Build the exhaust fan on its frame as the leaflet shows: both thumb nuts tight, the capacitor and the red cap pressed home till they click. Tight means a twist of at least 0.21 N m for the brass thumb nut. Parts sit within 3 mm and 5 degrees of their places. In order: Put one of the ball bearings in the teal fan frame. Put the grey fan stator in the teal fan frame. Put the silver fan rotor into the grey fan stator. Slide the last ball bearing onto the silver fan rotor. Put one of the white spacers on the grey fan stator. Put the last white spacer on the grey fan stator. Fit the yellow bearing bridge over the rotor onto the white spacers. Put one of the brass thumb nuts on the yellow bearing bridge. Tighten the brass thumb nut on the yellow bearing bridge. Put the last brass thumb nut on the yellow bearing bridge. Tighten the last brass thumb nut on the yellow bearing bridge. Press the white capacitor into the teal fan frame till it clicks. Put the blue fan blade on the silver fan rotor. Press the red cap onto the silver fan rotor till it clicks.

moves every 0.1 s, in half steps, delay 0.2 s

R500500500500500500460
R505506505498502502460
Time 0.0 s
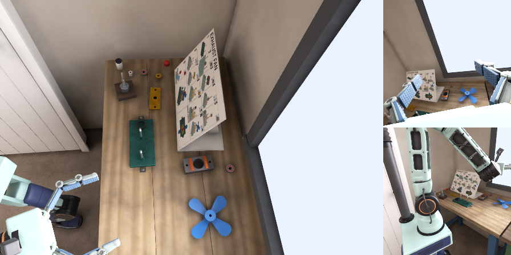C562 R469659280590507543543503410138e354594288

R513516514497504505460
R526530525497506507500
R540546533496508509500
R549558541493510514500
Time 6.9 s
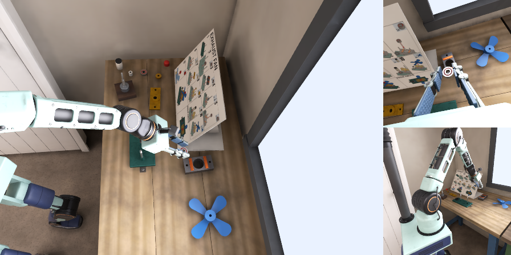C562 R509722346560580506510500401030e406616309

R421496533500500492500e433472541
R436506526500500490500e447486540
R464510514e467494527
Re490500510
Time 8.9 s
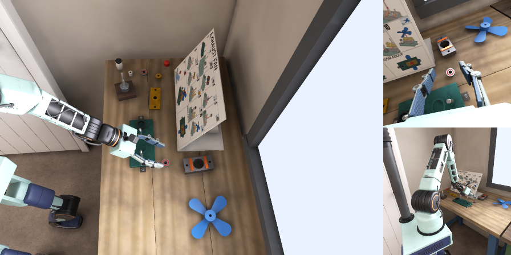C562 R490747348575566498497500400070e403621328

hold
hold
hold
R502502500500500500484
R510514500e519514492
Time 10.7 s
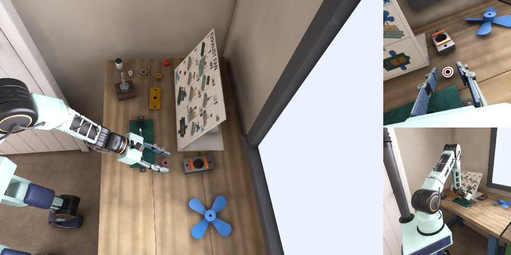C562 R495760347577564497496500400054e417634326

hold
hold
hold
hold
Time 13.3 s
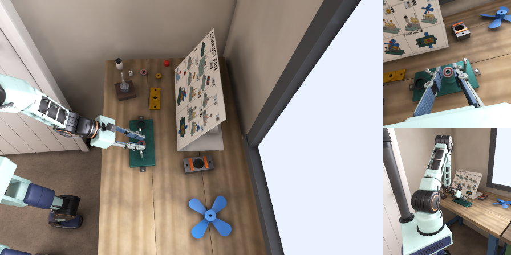C562 R471750362575565508511500401029e404622328

R500518498499500515500
R500514500498500511500
R500512500499500506500
R500512500
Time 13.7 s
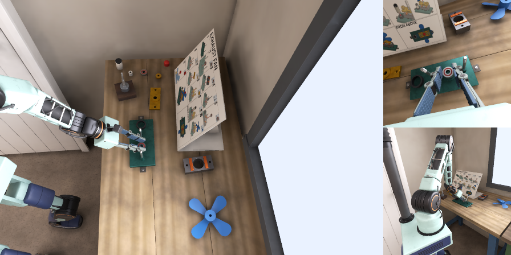C562 R472754361567574507510500401029e405622327

R502508500
R504504501
R506504501
R506502501
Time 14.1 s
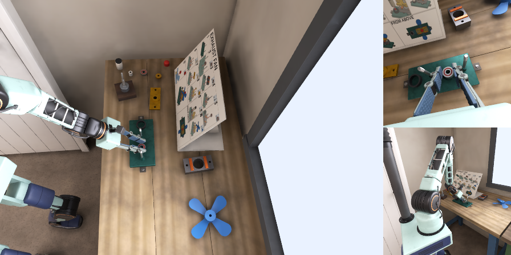C562 R472756361565575507510500401029e405623327

R502504500499500496500
R502504500500500490500
R500504500501500487500
R500504500501500487500
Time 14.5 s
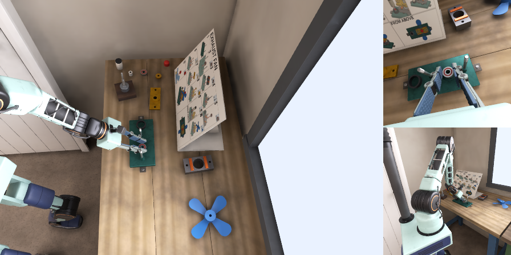C562 R472756361566574507511500401029e406623327

R500504500501500487500
R498506500501500487500
R498510500502500491500
R498514500501500496500e516518501
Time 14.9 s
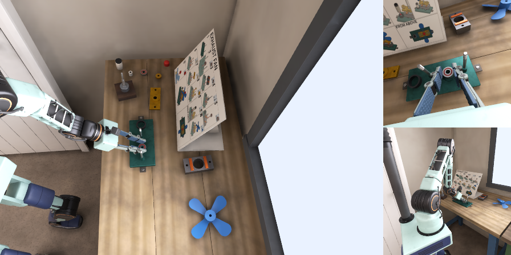C562 R472756361573567508511500401029e408626329

R498522500e520520496
R498528500e523522495
R498532500e525524493
R496536501e523524493
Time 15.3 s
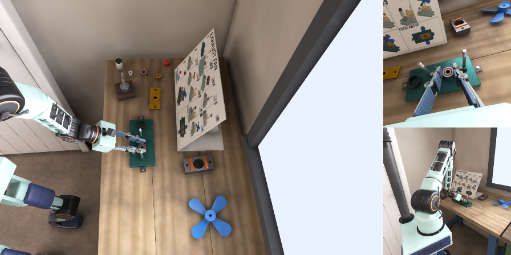C562 R471757361578562509511500401029e411629330

R496536501e518520496
Re512516499
hold
hold
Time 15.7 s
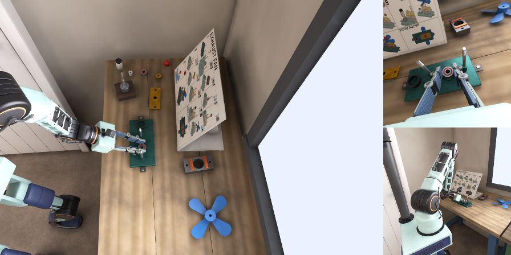C562 R471757361579561509510501401029e413632328

R498524500
R498516500
R498508500
R498504500499500506510
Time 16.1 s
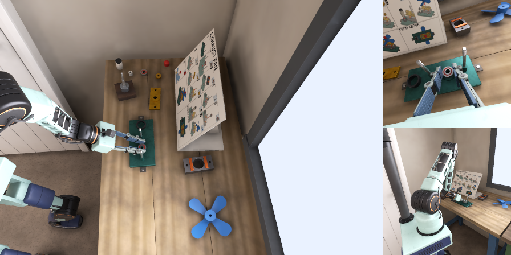C562 R471757361578561508510500401029e413631328

R498502500499500504509
hold
hold
hold
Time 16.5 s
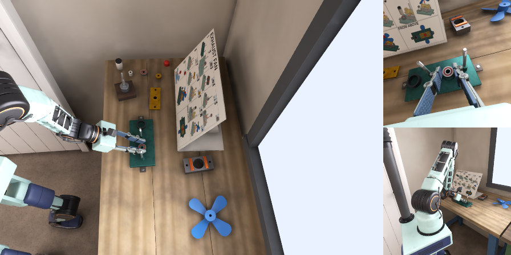C562 R471757361577564508511500401035e412630327

hold
R500488500
R500472500
R500448500
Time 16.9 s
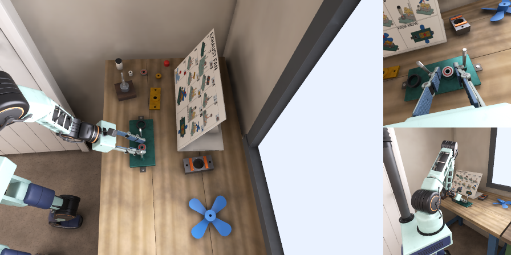C562 R471757361576564508511500401039e412630327

R500432500
R500422500
R505426497500500498540
R524446487501498496540
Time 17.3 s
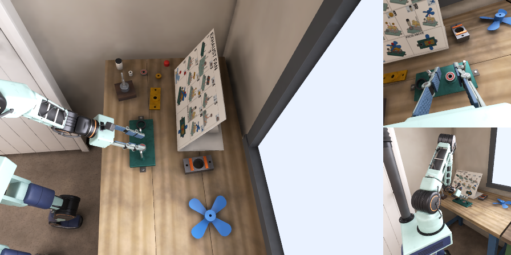C562 R471745361576564508511500401039e406621323

R546468474501496496539
R567492461501496496500
R578508453
R583518450500498498500
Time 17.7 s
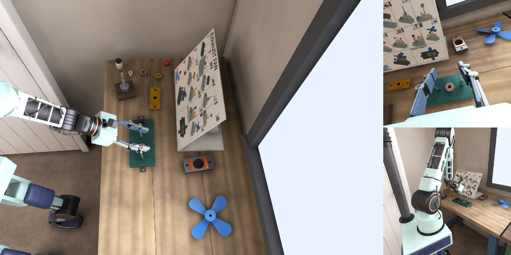C562 R480734356578562510513500401077e401614315

R585522449500496498500
R587526457500496498500e548536474
R590528469502496498500e547542480
R587528484e546546486
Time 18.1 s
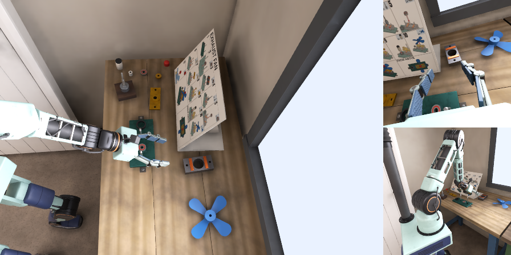C562 R497738346578561512515500401079e408618309

R582528493500498500500
R566524502
R553520507500498498500
R535514509
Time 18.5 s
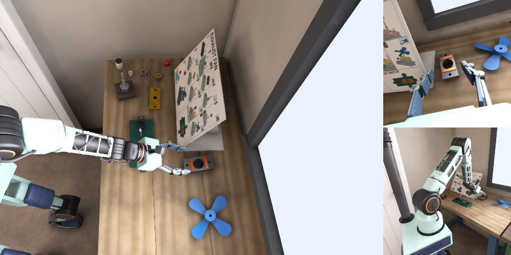C562 R515744342578561513517500401079e418628306

R520508506
R509504504
hold
hold
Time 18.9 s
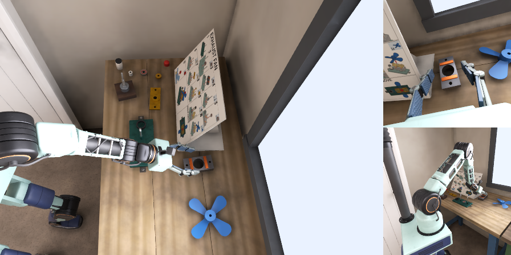C562 R522747343578561514518500402079e423634307

hold
R509508504500498502494
R520518506
R522526506
R518530506
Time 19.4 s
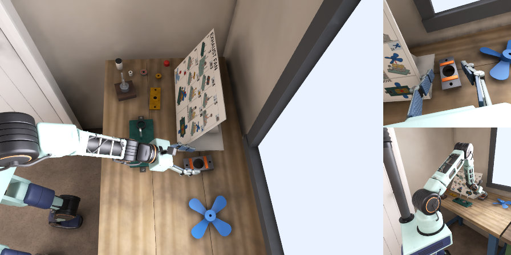C562 R523748344578561514518500402079e423635307

R511532504
R504532501e519530484
R502526500
R502518500
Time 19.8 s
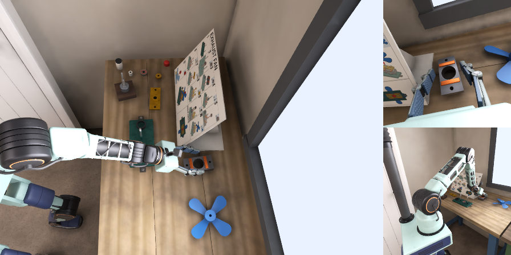C562 R527755345578561514519500402073e428643306

R500510502
hold
hold
hold
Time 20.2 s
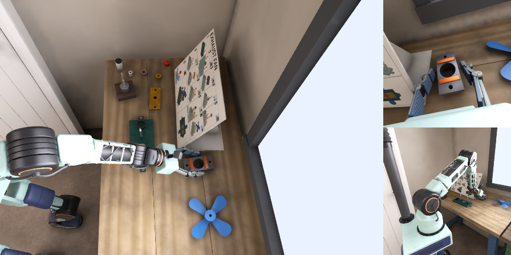C562 R527759345578561515518500402073e430645306

R500500500502500500469
hold
hold
hold
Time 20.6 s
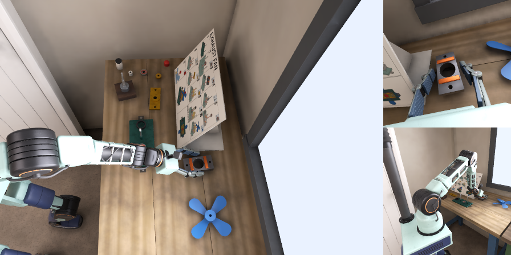C562 R527759345578561515518501402069e430646305

hold
hold
hold
hold
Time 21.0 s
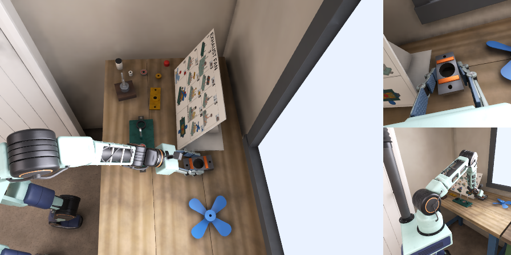C562 R527759345578561515518501402057e430646305

R500482500
R498466498500498500500
R489444494500490498500
R474434485500480498500
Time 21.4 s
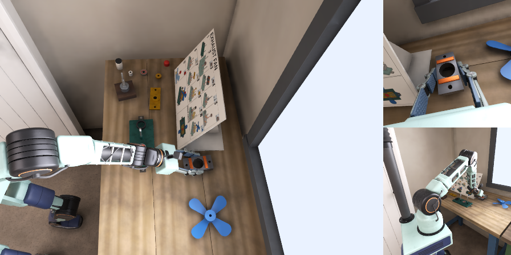C562 R527758345577562515519501402057e429645305

R464430477500472498500
R456434475500466498500
R451438480500464498500
R446438487502462498500
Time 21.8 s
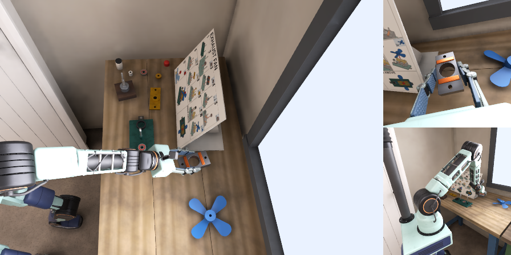C562 R521745342574562528535500406057e425635293

R445440499502462498500
R443444512502460498500
R440452527502462498500
R436454538502462498500
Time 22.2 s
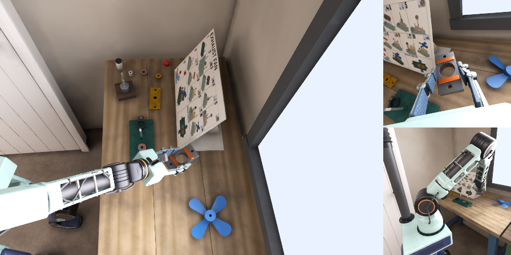C562 R509733340563562547560500420057e417630269

R435458550502462498500
R438464554502462498500
R437472552502460500500
R442478545502462500500
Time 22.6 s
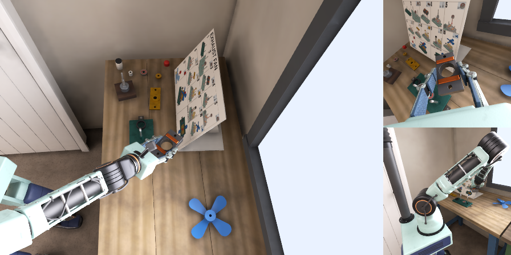C562 R495725349546562563581500441057e411633253

R447486538502462500500
R453494530502462500500
R461504520502462500500
R464512516502462500500
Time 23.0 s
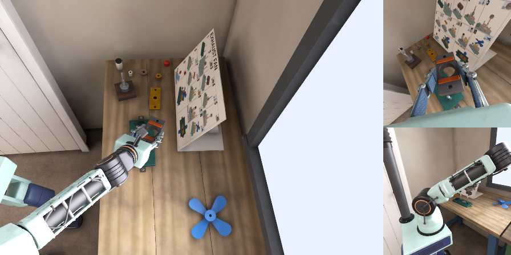C562 R483722359526562574594500467057e413642246

R469522509502464500500
R476526503502468500500
R482524500502472502500
R485518499502478502500
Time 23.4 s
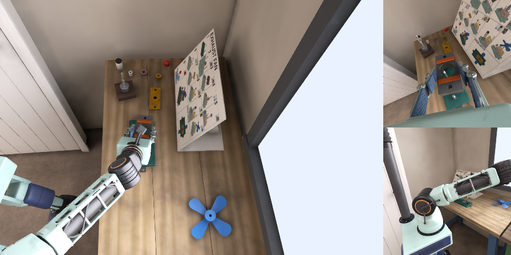C562 R476727362503562578600500495057e418656242

R489512498502486500500
R494506499500492500500
R496500499500496500500e504512501
hold
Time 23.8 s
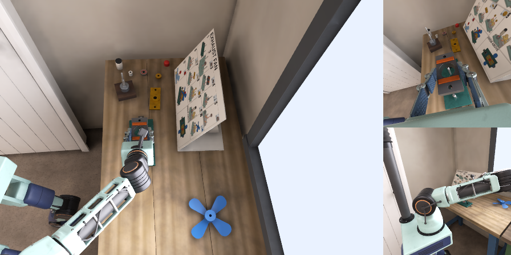C562 R473731362491562578599501511057e423666244

hold
hold
hold
hold
hold
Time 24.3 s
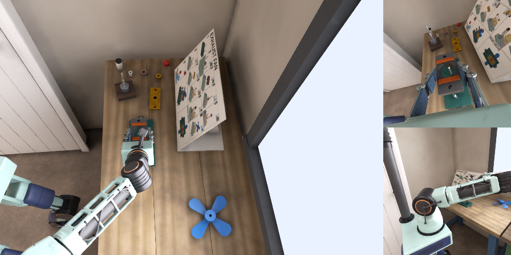C562 R473731362490562578599501511057e423667243

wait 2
R500496498
R501500494
R500504492
R500506492
R500506492
R500504492
R500504492
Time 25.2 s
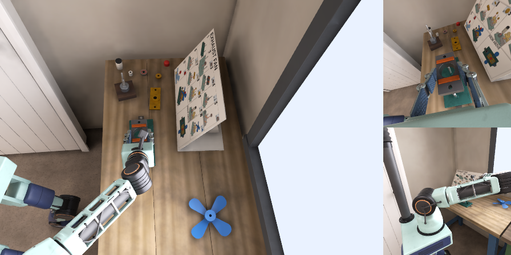C562 R473733361490562578599501511057e423668243

R501504494
R499506496502500500500
R500504498
R500504498
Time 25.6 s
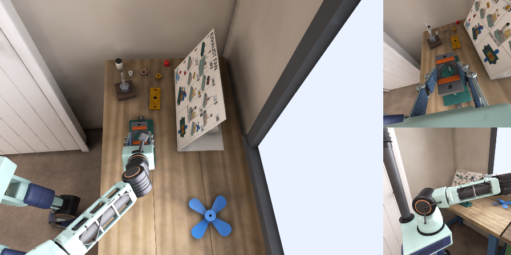C562 R473735359490562578599501511057e422669242

R500504498
R500504498
R500504500
R500504500
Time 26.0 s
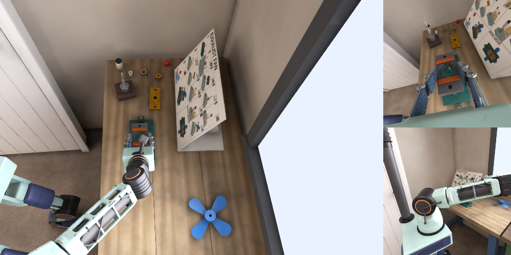C562 R473737359491561578599501511057e422670242

R498506498
R498508498
R500508498
R500506498
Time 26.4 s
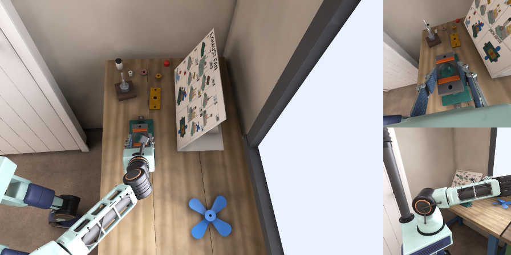C562 R473738359491561578599501511057e423671242

R500506498
R500508500
R500508500
R498506498
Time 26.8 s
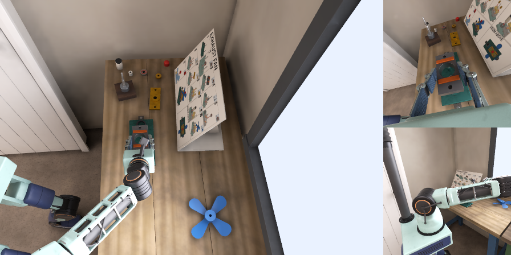C562 R473741359491561578599501511057e423673242

R498506498
R500506498
R502506498e502514500
R500508498e502514500
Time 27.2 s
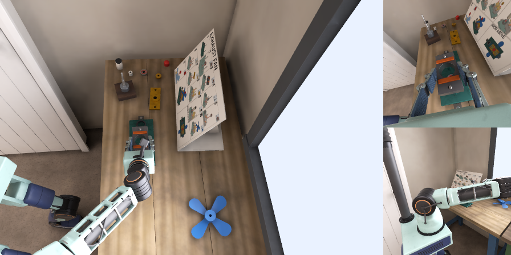C562 R473744359491561578599501511057e423674242

R500508498e500508498
R500506498e500508498
R500506498
R500506500
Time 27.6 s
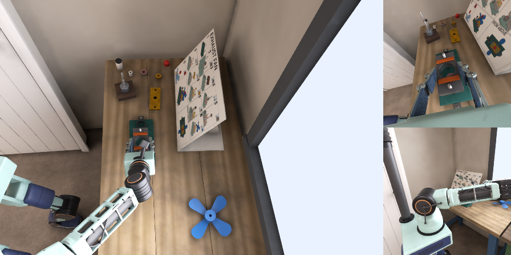C562 R473746359490561578599501511057e424676242

R500506500
R500508498
R500508498
R500506498
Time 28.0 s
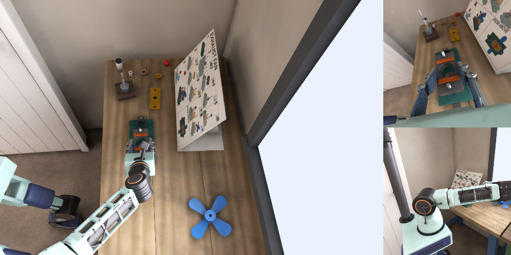C562 R473748359490561578599501511057e424678242

R500506498
R500504498
R500502498
R500500498
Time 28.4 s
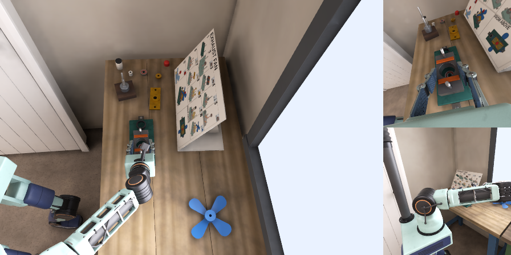C562 R473751359491561578599501511057e424679243

hold
hold
R498500500500500500511
hold
